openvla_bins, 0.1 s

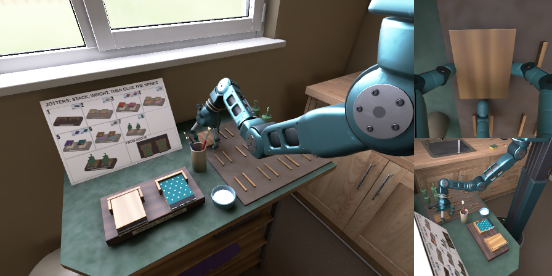R 11 11 880, 2 81 59, 100 1 -5, 82, tips 0 -52 152, 46 26 153, -37 21 152. Base. Camera 551, -2 -81 -59

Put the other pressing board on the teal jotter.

127 122 124 128 128 128 119 128 128 128 128 128 128 128 128 128 128 128 128
